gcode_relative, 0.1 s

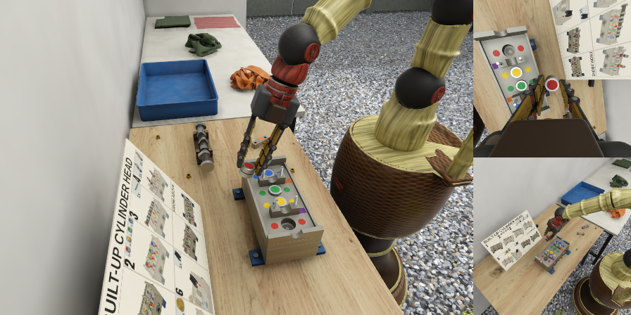R 583 177 204, 33 10 -94, 93 -19 31, 34. Base. Camera 722 709 659, -15 -76 -63, -98 18 1

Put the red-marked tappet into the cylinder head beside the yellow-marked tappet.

G91 G1 X-12.8 Y19.7 Z2.0 A-0.5 B3.6 C-0.8 S0.2
